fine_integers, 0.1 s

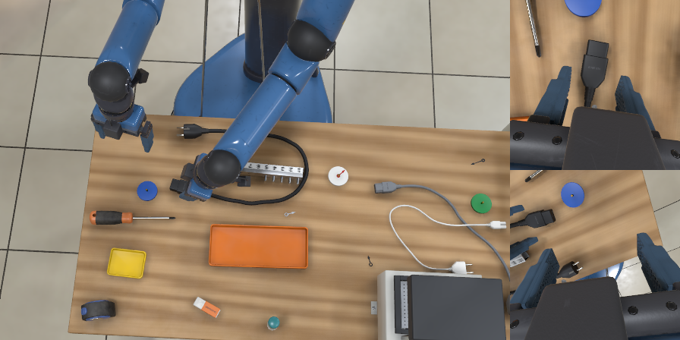R 491 -161 191, 14 0 -99, 0 -100 0, 94. L 516 -15 58, 2 -39 -92, -100 -4 0, 54. Base. Camera 861 243 1463, -29 -8 -95, -30 95 1
49149,-16095,19116,31313,4,2171,9400,51603,-1541,5775,20476,-19606,4217,5400,0,0,0

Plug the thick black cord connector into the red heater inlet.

49173,-16105,19105,31324,4,2169,9400,51813,-2122,3345,20508,-19573,4067,5400,13,11,-1
